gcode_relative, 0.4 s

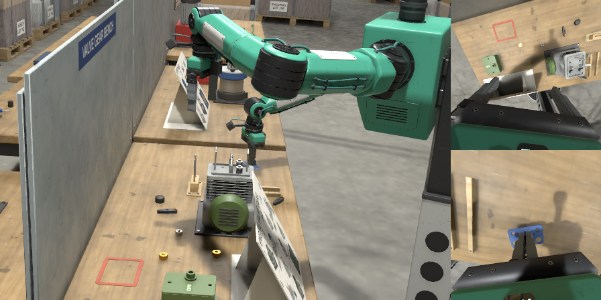R 600 -290 59, 1 -2 -100, 73 -69 2, 3. L 499 383 465, 1 0 -100, 0 -100 0, 110. Base. Camera -214 1908 933, 36 -87 -34, -91 -40 6

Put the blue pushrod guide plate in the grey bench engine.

T1 G91 G1 X-13.1 Y90.9 Z64.8 A0.2 B0.0 C-5.2 S0.0
T2 G91 G1 X0.3 Y0.8 Z-0.4
